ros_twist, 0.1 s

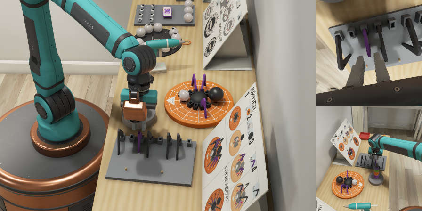R 507 -372 902, 1 -28 -96, 100 3 0, 20. Camera 798 -1572 2042, -14 75 -65, 99 16 -3

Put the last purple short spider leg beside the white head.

twist: {linear: {x: 0.001, y: -0.010, z: -0.058}, angular: {x: 0.00, y: 0.00, z: 0.00}}
gripper: {position: 0.020}
